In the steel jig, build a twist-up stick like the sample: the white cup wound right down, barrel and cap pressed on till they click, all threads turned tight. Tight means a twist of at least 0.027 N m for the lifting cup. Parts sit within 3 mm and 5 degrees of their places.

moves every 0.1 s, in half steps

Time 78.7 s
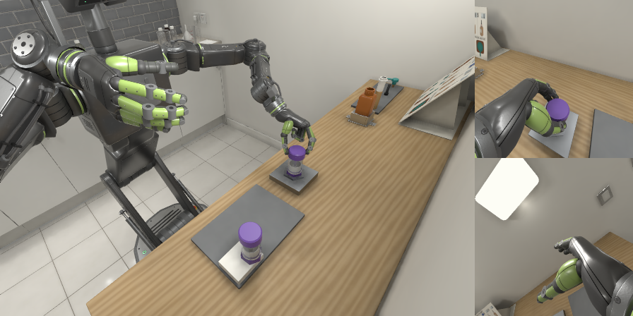C540 R472536338593521529527511404096t515488623i521606624m504606625r487607622l472604602e375570310 L540618395498580440400500503046t517487624i524426625m506427625r490457556l478458551e510573501

L496530503t500464491
L499530502t501464491m499517495
L499532502
L497532501
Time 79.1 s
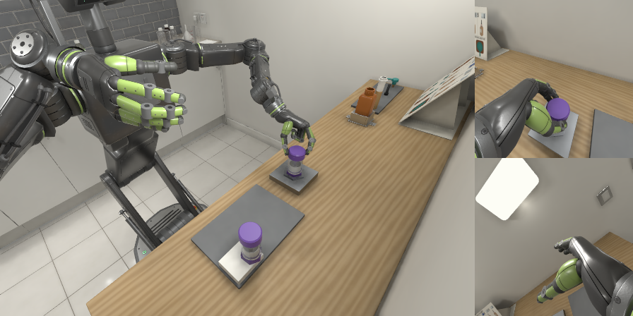C540 R472535338593521529527511404096t515488623i521606624m504606625r487607622l472604602e375570310 L540618396499579439400501503045t519487625i525426625m506427625r490457556l478458551e510573501

L497532501
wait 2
L499520502504500502500t499481497i498509498m500508498
L500510500502500501500t500499500i500501500m500501500
L498502499t500502500i500498500m500498500
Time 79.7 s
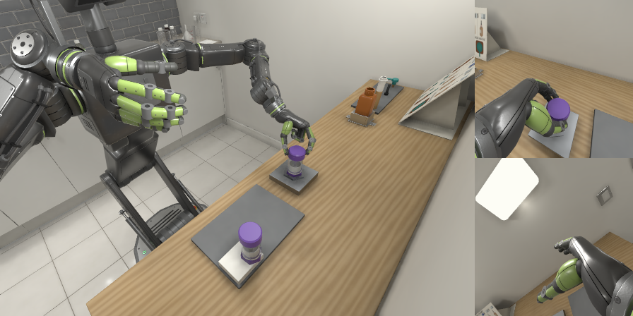C540 R472536338593521529527511404096t515488623i521606624m504606625r487607622l472604602e375570310 L540618396499579439400502504047t519489624i525426625m506427625r490457556l478458551e510573502

L499494502t500503500i500496500m500496500
L498476512t499508500i500488500m500488500r500501502l500501501
L497458528t497518499i499479500m500478500r500504503l500501504
L496438541t497513499i499483500r500501505l500501503
